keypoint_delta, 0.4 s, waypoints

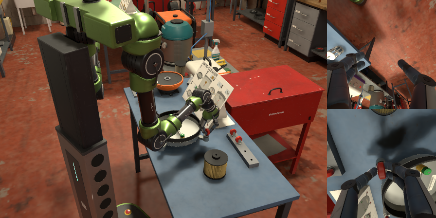R 222 985 1276, -9 100 -1, -95 -9 -28, 13, tips 0 -16 145, 12 13 146, -12 14 147. L -485 829 1756, 4 99 15, -92 -2 38, 74, tips 0 46 146, 12 -45 147, -12 -45 146. Base. Camera 1099, -1 55 84, 100 2 0

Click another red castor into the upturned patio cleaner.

R500507500487498496511500503t500515494i500488495m500485494 L500500500496500502504501499t500500500i500500500m500500500
